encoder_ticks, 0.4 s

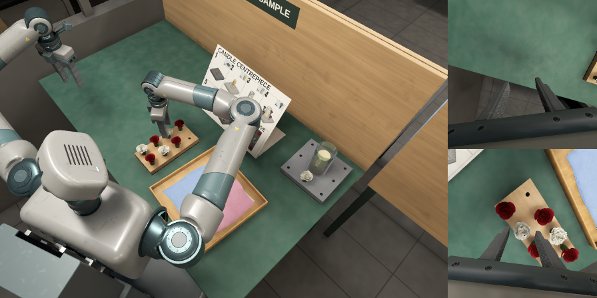R joints 95 6 -89 99 -85 91 -16, 510 89 91, 0 -1 -100, -94 -34 0, 60. L joints 109 72 -82 107 -76 112 -142, 487 472 238, 0 0 -100, 0 -100 0, 61. Torso joints 590. Base. Camera -76 -408 1078, 50 20 -84, 39 -92 1
3130,2111,1033,3177,1082,3080,1863,60,3284,2867,1112,3267,1179,3326,435,61,590,0,0,2048

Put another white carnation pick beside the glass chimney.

3121,2110,1025,3178,1073,3074,1863,60,3284,2868,1112,3267,1179,3326,435,61,590,0,0,2048
